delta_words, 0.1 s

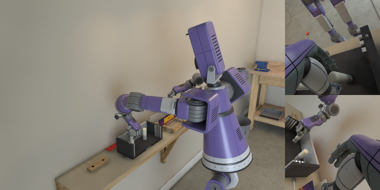R 202 678 1642, -35 93 14, -92 -31 -24, 44, tips 15 17 124, 24 76 125, 6 76 125, -10 40 66. L -92 848 1460, -19 97 17, -93 -24 29, 23, tips 15 -26 125, 24 -65 125, 6 -64 125, -10 -43 56. Base. Camera 941, -1 36 93, 100 3 0

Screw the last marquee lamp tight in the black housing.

R right 0 open 1t500500500i500500500m500500500r500500500 L up 11 tipaway 1 ccw 6 tipright 1 open 3t500502500i500498500m500498500r500500500 B500500500
